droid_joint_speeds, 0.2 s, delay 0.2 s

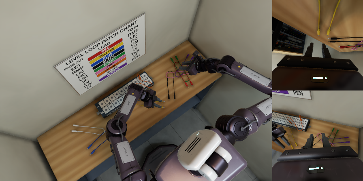R joints 111 102 -120 119 -38 -4 -98, 497 -383 238, 67 25 -70, 35 -94 0, 29. L joints 76 -7 -113 49 -50 45 20, 422 -158 73, -49 -49 -72, 70 -71 0, 30. Torso joints 858. Base. Camera 140 148 1319, 34 -17 -93, -57 -82 -5

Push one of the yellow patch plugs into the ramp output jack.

[0.00, 0.00, 0.00, 0.01, 0.00, -0.01, 0.00, 0.74, 0.00, 0.01, 0.01, 0.02, 0.00, -0.01, 0.00, 0.73, 0.000, 0.000, 0.000, 0.00]
